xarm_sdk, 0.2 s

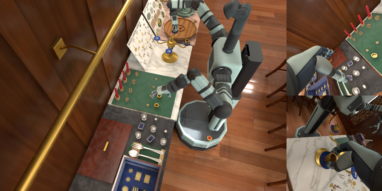R 412 -444 220, 0 0 -100, -35 94 0, 22, tips 12 21 104, 21 56 105, 6 57 105, -8 36 47. L 424 369 354, 0 0 -100, -100 -1 0, 81, tips 13 10 103, 18 -89 104, 3 -89 105, -11 -90 102. Base. Camera 388 1034 1344, 12 -55 -83, -98 -19 -2
right.set_servo_cartesian([411.7, -443.6, 220.1, 179.7, -0.1, -159.5])
right.set_gripper_position(237)
right.move_thumb(12.4, 21.4, 104.1)
right.move_index(20.6, 55.9, 104.9)
right.move_middle(5.7, 57.1, 105.3)
right.move_ring(-8.4, 35.8, 46.8)
left.set_servo_cartesian([424.3, 368.6, 354.5, -180.0, 0.2, -89.7])
left.set_gripper_position(850)
left.move_thumb(12.6, 10.3, 103.3)
left.move_index(17.7, -89.0, 104.3)
left.move_middle(3.4, -89.5, 105.3)
left.move_ring(-10.5, -90.1, 102.1)
base.move(0.0, 0.0, 0.0)

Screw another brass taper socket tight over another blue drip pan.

right.set_servo_cartesian([412.0, -444.0, 220.6, 179.7, -0.1, -159.0])
right.set_gripper_position(90)
right.move_thumb(13.3, 27.4, 103.1)
right.move_index(19.6, 52.9, 103.9)
right.move_middle(5.7, 54.1, 104.3)
right.move_ring(-8.4, 35.8, 46.7)
left.set_servo_cartesian([424.0, 368.7, 354.6, -180.0, 0.1, -89.7])
base.move(-0.2, 0.2, 0.0)
